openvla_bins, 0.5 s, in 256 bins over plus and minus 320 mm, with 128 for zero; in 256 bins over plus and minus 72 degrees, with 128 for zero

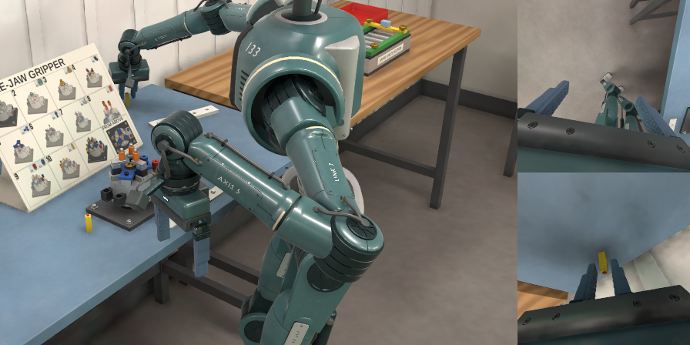R -396 -236 2276, -18 61 77, -93 15 -34, 24. L -125 126 1226, -2 87 49, -58 -41 71, 110. Base. Camera 945, 3 -87 -48

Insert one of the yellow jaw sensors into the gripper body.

128 128 128 128 128 128 18 128 128 128 128 128 128 255 128 128 128
